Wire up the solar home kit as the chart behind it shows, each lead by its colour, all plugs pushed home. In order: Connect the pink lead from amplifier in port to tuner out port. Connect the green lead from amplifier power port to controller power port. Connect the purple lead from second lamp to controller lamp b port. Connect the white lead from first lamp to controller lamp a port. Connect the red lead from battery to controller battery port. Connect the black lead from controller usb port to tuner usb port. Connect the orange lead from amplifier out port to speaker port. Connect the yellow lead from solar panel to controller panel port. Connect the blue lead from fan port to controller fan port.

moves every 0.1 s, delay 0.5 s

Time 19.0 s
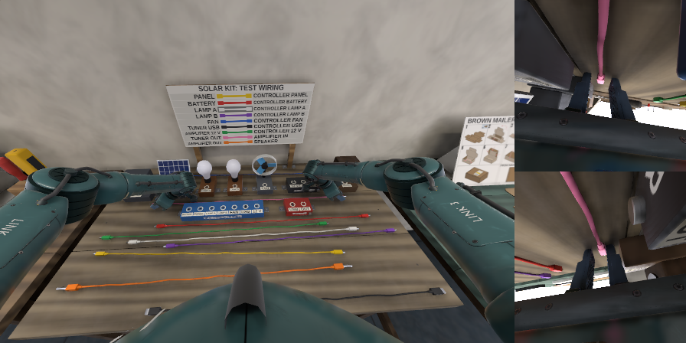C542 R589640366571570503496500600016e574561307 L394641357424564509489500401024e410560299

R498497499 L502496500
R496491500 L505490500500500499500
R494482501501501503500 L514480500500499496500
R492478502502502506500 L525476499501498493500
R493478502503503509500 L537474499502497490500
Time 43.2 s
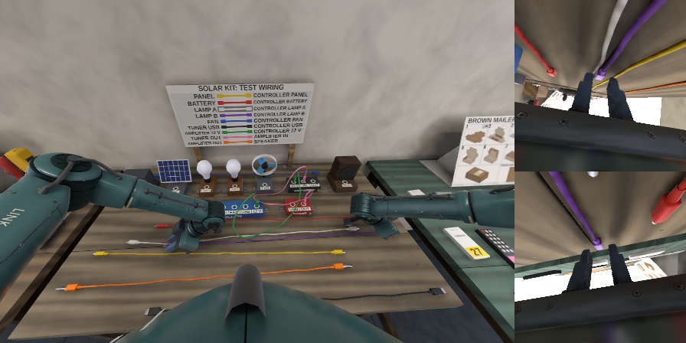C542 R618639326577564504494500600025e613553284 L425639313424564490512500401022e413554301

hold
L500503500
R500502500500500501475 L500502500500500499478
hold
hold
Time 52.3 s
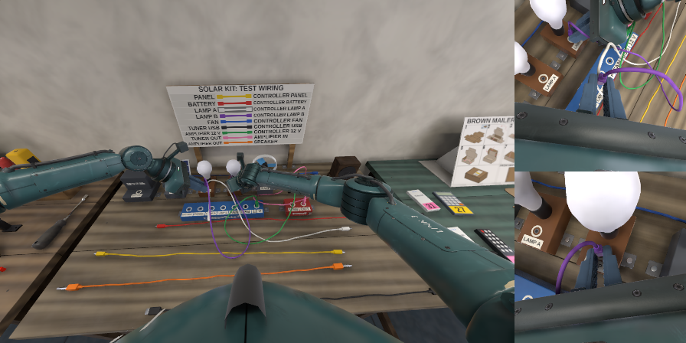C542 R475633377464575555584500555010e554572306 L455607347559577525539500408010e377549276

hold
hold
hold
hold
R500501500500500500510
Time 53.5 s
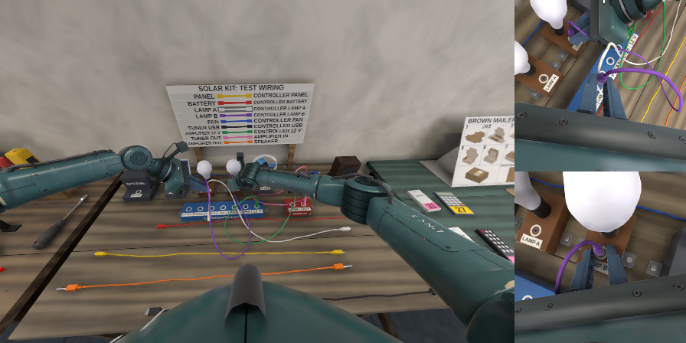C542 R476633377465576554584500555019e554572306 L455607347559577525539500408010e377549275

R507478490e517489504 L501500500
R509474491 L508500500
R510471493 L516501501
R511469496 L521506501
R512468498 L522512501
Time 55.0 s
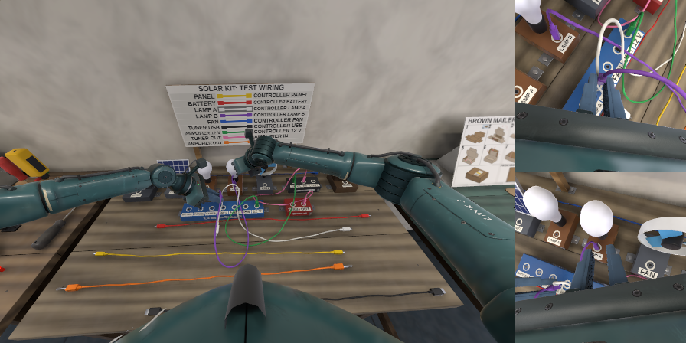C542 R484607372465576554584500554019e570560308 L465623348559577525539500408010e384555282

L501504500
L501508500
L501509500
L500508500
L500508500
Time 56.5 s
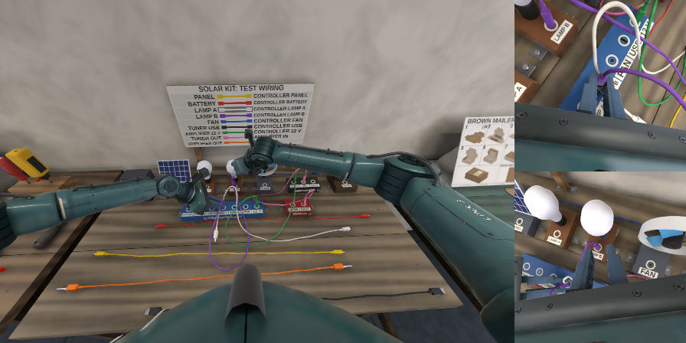C542 R484607372465576554584500554019e570560309 L465631348560576525539500408010e386561282

hold
hold
L499508499
L499505499
L499503499
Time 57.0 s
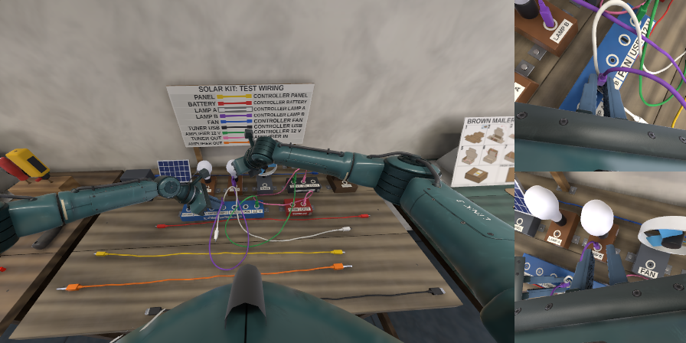C542 R484607372465576554584500554019e570560309 L465632348560575526539500408011e386562282

L499501500
hold
hold
L500505500
L500508500
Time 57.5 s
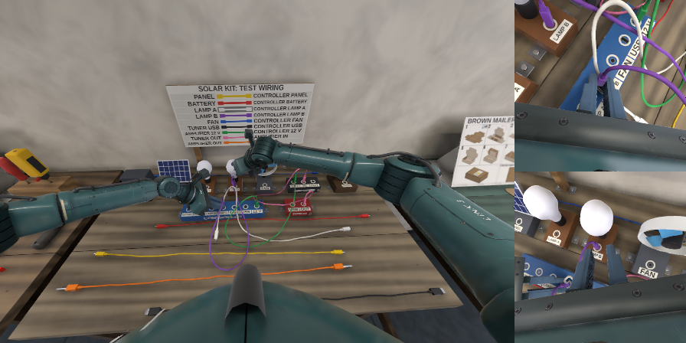C542 R484608372465576554584500554019e570560308 L465632348560576526539500408010e386562282

L500512500
L500515500e504504503
Le504502504
hold
L499509499
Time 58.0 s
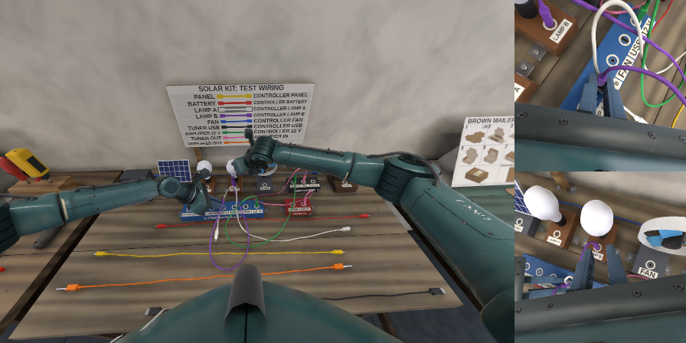C542 R484607372465576554584500554019e570560309 L465632348560576525539500408011e386562282

L499503499
L499500500
L499499500
L499498500
hold
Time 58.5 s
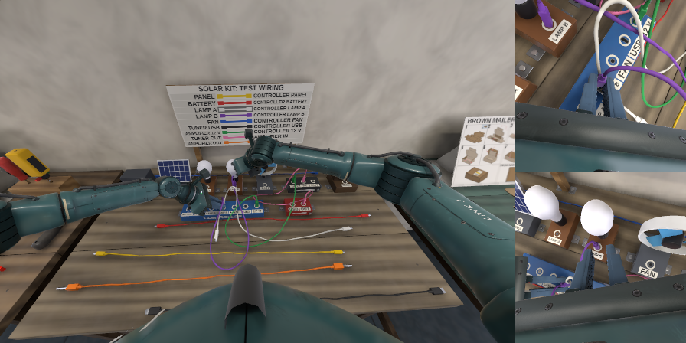C542 R484607372465576554584500554019e570560309 L466633348561575525539500408010e386562283

hold
L499498500500500500510
L499498500500500500509
hold
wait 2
L501499500
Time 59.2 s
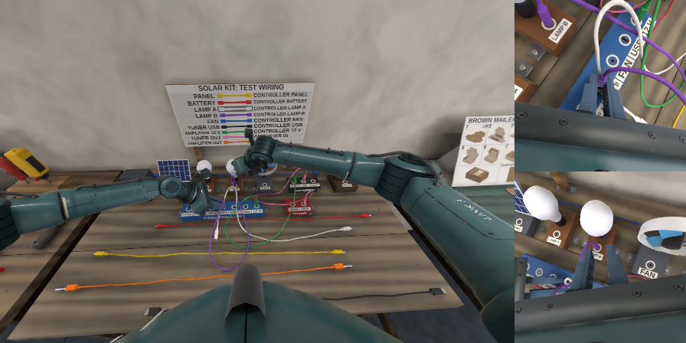C542 R484607371465576554584500554019e570560308 L466632348559577525539500408010e387561283

L502498500500500500481
hold
hold
hold
hold
hold
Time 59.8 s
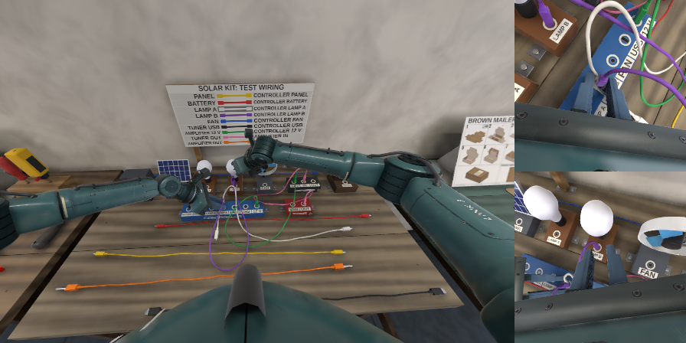C542 R484607372465576554584500554019e570560308 L466632348559577525539500408019e386560283

L501502501
L501506501
L501509501
L501512500
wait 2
L500507500
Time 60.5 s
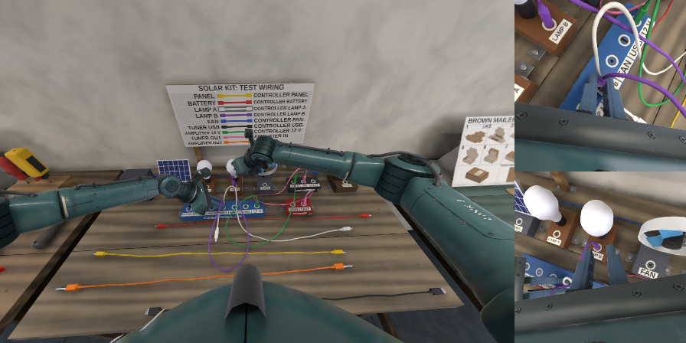C542 R484607372465576554584500554019e570560308 L466632348559577525539500408010e387560283

L500502500
L500500500
L501499500
hold
hold
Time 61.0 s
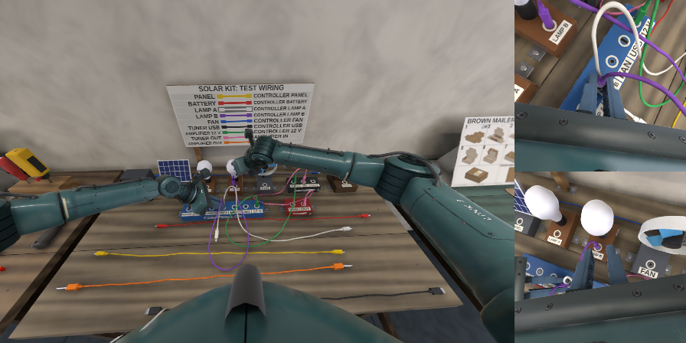C542 R484607372465576554584500554019e570560309 L466632349560576526539500408010e386561283

L500496500
L500493500
L500487500500501500500
L499482499500501501500
L496482496499501506500e497480503
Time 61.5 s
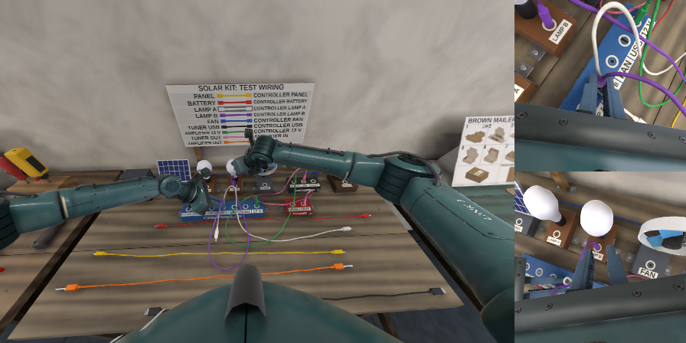C542 R484607371465576554584500554019e570560308 L466632348559577525539500408010e387560283

L493482493497502511500
L490479490496503515500
L488479488496503517500
L486480488496503518500
L485481488495503519500
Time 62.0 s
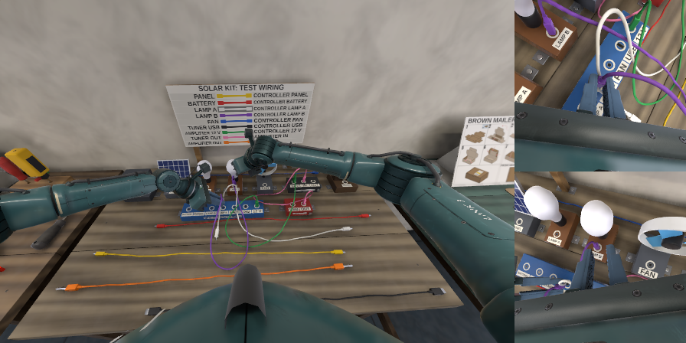C542 R484607372465576554584500554019e570560308 L466626348558578524538501408010e386558283

L481484487495503519500
L477488485495503518500
L474490484495504518500e503482502
L473490484495504519500e505481503
L473490484495503519500
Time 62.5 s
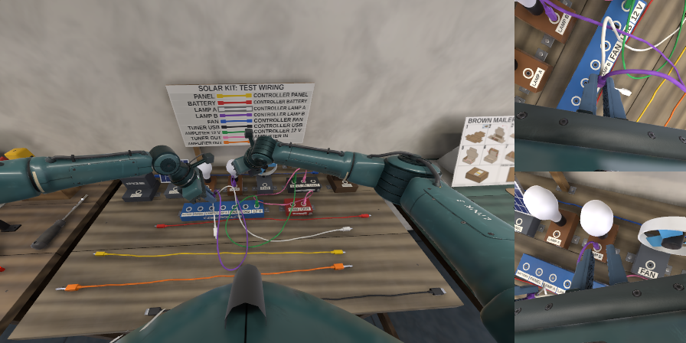C542 R484607372465576554584500554019e570560308 L459615342534593517533505406010e386545285

L473491484495503519500
L473491484495504519500
L473492485496504518500
L473497487496503518500
L473503489495503519500
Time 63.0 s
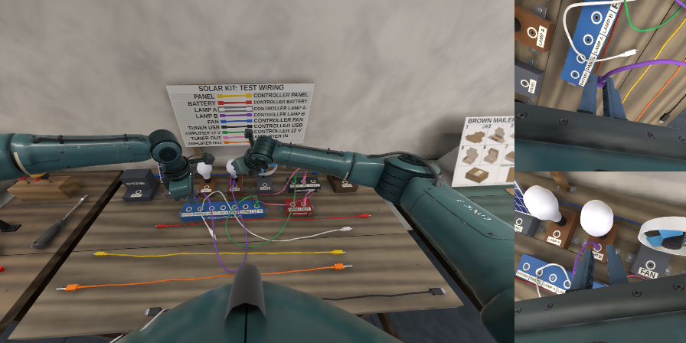C542 R484607371465576554584500554019e570560308 L446608334501600508525507403010e387534287

L473509491495503519500e511497509
L473512493496503518500
L473514494496503518500
L472515494496503518500
L473514494496504518500
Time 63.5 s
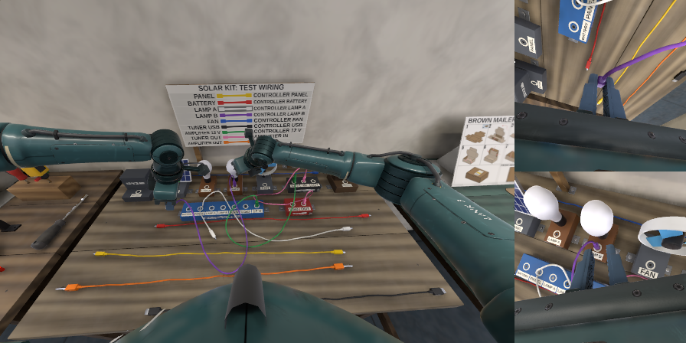C542 R484607372465576554584500554019e570560308 L431605326467595501516507402010e389529287

L475515494496503518500
L483520495497503514500
L491525497498502510500
L500530499499501505500e516520511
L507534500e519521511
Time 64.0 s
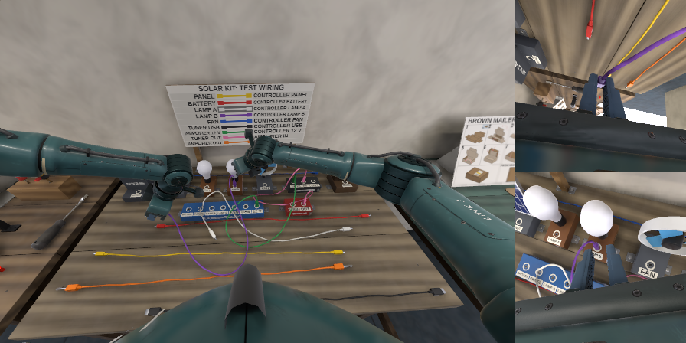C542 R484607371465576554584500554019e570560308 L417612323438578497509503400010e394530292

Re500498501 L510534500500500500500e517523509
L510532500e512530504
L508526501e506527500
L505521500e504520499
L504513500
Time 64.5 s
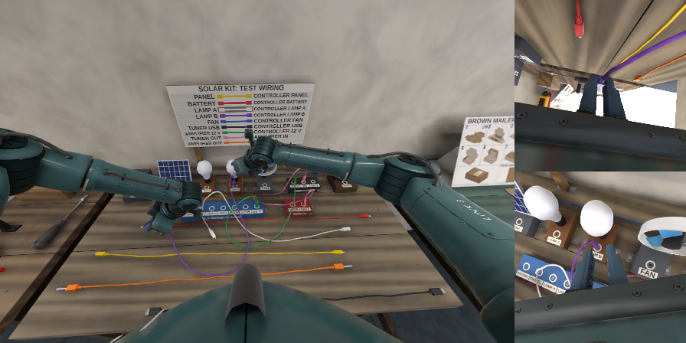C542 R484608371465576554584500554019e570560308 L411626321423564496505500400010e401540297

L503507500500500500511
L501503500
hold
hold
hold
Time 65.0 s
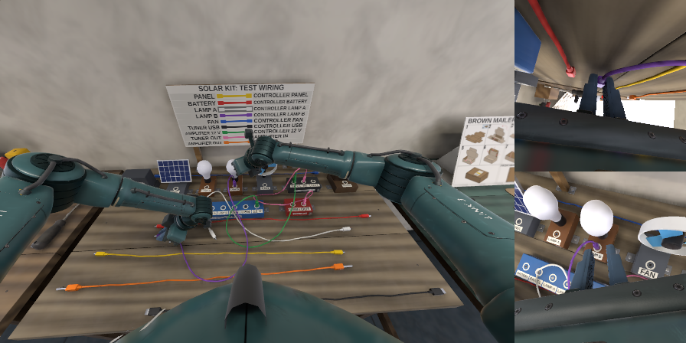C542 R484607371465576554584500554019e570559308 L415640321423564496505500400010e408553299

hold
L501495501
L503488501
L506480500501498499500
L509477500502495499500
L511482501503490498500
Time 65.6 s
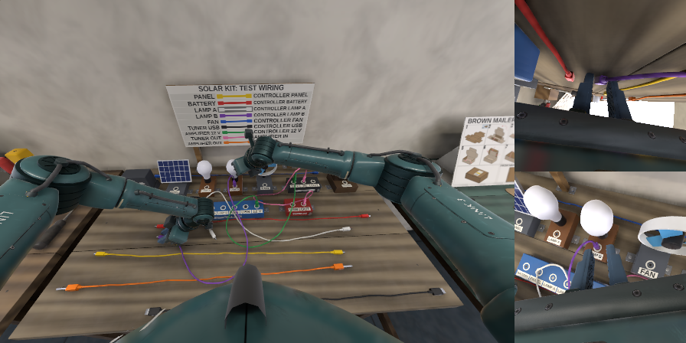C542 R484607372465576554584500554019e570559309 L416641321423564496505500400020e409554300

L512488501505486497511
L512491500506484497500
L512492500506483497500
L512493500506483496500
L512493501506483496500
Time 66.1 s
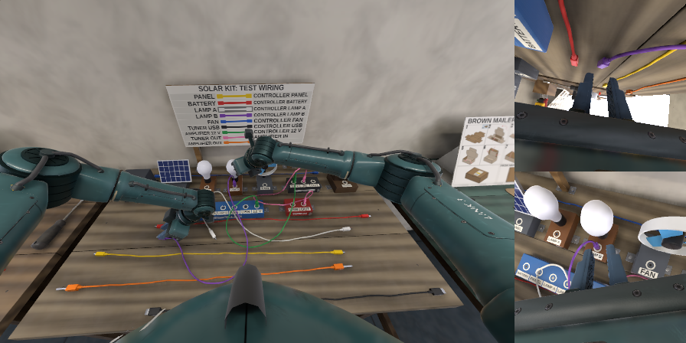C542 R484607372465576554584500554019e570559309 L419632321424565493510502401021e407550300

L511494501506483496500e499497500
L511494500506483497500e499495500
L512493501506483497500
L512493501506483496500
L512493500506483496500
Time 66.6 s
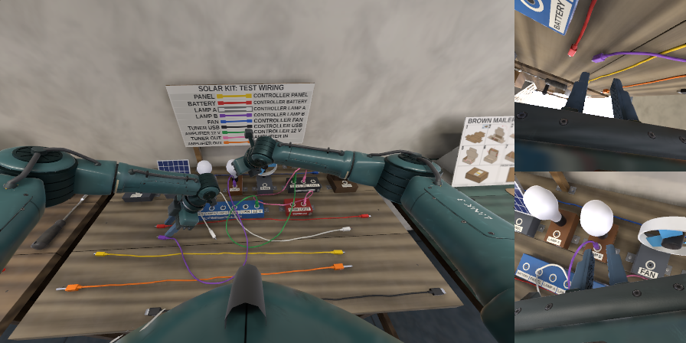C542 R484607371465576554584500554019e570559308 L425628321433572479540511409032e407549300

L512495500506483496500
L512498501506483497500
L512501502506483497500
L513503502506482496500
L513504502506483496500
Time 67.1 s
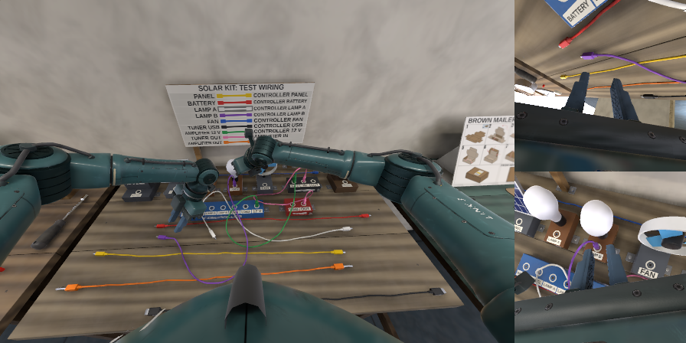C542 R484607371465576554584500554019e570559308 L432624322447579468568516428032e406548300

L513505501506483496500
L513505502506483496500
L513505502506483496500e495501497
L513505502506483496500e496499498
L513505502506483497500e494502496
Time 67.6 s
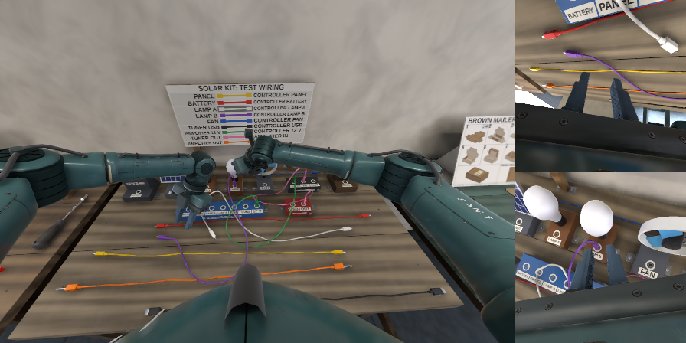C542 R484607372465576554584500554019e570559308 L439624323464586463588518456032e404549299

L513505502506483497500e493504495
L513505502506483496500e493504495
L513504502506483496500
L513504501506483496500
L513504502506483496500
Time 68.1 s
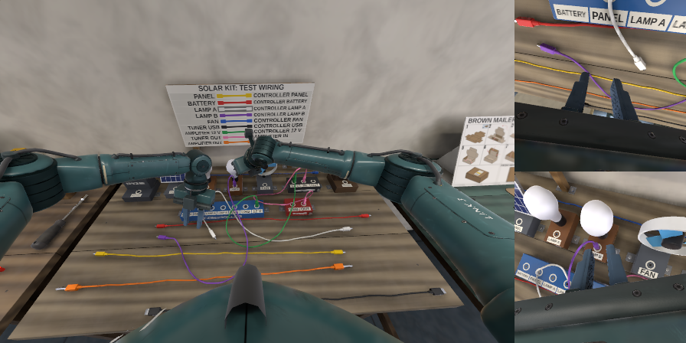C542 R484607372465576554584500554019e570559309 L446626324482592464598515488032e402550297

L513504502506484496500
L512505502506485497500
L510504501505487497500
L507502501503491498500
hold
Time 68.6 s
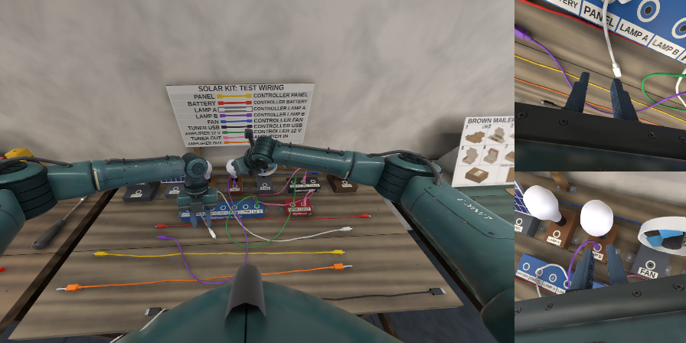C542 R484607371465576554584500554019e570559308 L453629324499596472597507521032e399553295

hold
L500500499500500500500
hold
hold
L500505499499496499495
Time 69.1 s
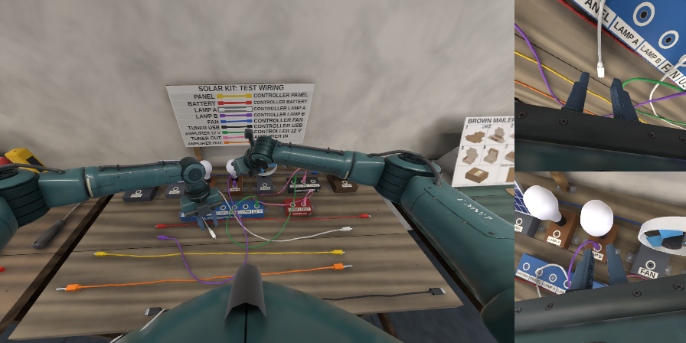C542 R484607371465576554584500554019e570559309 L458631325509598481590500543032e396554292

L501511498498492499500
L501515497498490498500
L501516497498489498500
L500515498498492499500e501507499
L501514498499496499500e502503501
